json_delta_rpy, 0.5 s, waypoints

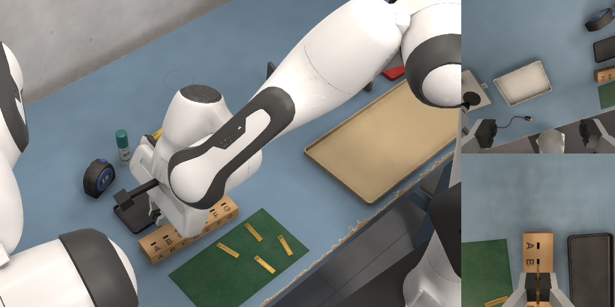R 444 50 113, 1 37 -93, 100 -1 1, 2. L 593 316 337, 7 -8 -99, -26 -96 6, 80. Camera -223 382 1138, 52 -39 -76, -59 -81 1

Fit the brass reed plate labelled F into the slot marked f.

{"right": {"position": {"x": -2.2, "y": -106.6, "z": -4.6}, "rotation": {"roll": -0.2, "pitch": 0.3, "yaw": 0.1}, "grip": 0.00}}
